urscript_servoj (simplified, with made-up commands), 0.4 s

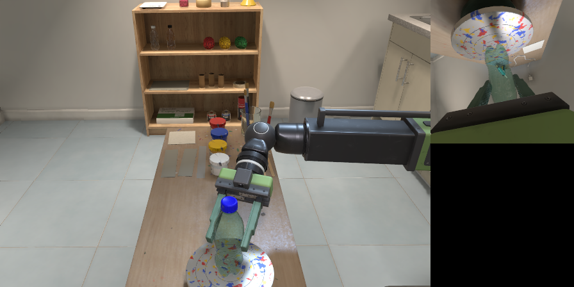R joints 5 198 66 -77 96, 846 156 150, 31 87 -39, -94 34 0, 58. Torso joints 490. Camera 860 658 644, 1 -87 -49, -100 0 -1
servoj([0.0919, 0.198, 1.1597, -1.3357, 1.6691])
rq_move(122)
set_torso([0.490])

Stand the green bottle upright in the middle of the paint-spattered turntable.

servoj([0.0916, 0.198, 1.1581, -1.3356, 1.6696])
rq_move(29)
